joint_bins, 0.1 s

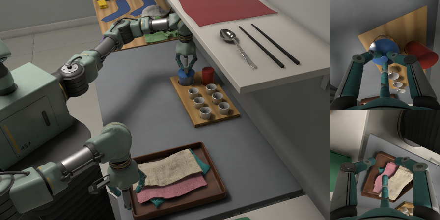R joints 104 5 -94 89 -109 106 90, 461 60 114, 0 0 -100, -76 64 0, 50, tips 0 -33 147, 29 16 146, -29 17 146. L joints 87 111 -77 84 -133 124 -6, 169 724 92, 1 0 -100, 42 91 0, 14, tips 0 13 147, 14 -8 146, -13 -8 147. Torso joints 243. Base. Camera 929 -249 899, -52 55 -65, 76 65 -6

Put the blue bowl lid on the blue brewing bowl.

128 128 128 128 128 128 128 91 128 128 128 128 128 128 128 128 128 128 128 127 128 128 127 128 0 128 128 128 128 128 128 128 128 128 128 128 128 128
